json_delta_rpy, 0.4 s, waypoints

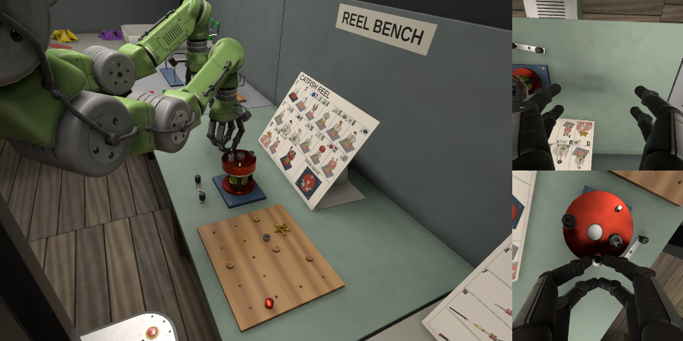R 461 200 130, 0 0 -100, -92 -39 0, 12, tips 18 -14 146, 18 14 146, -18 6 143, -18 -5 142. L 446 401 203, 0 0 -100, -1 100 0, 108, tips 18 62 147, 18 -62 146, -18 -62 147, -18 62 147. Base. Camera 191 -527 588, 38 73 -57, 90 -42 6

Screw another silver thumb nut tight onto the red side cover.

{"right": {"position": {"x": 16.4, "y": -0.4, "z": 0.7}, "rotation": {"roll": -0.2, "pitch": 0.1, "yaw": -53.6}, "grip": 0.00, "thumb": {"thumb_x": 0.9, "thumb_y": 16.4, "thumb_z": -7.1}, "index": {"index_x": 0.0, "index_y": -23.2, "index_z": -11.1}, "middle": {"middle_x": 0.0, "middle_y": -14.3, "middle_z": -7.1}, "ring": {"ring_x": 0.0, "ring_y": 14.7, "ring_z": -7.1}}, "left": {"position": {"x": 0.3, "y": 0.3, "z": -0.3}, "thumb": {"thumb_x": 0.6, "thumb_y": 0.2, "thumb_z": -0.4}, "index": {"index_x": 0.0, "index_y": 0.1, "index_z": 0.8}, "middle": {"middle_x": 0.0, "middle_y": 0.4, "middle_z": 0.3}, "ring": {"ring_x": 0.0, "ring_y": 0.7, "ring_z": -0.1}}, "base": {"forward": 0.0, "left": 0.1, "turn_left": 0.0}}
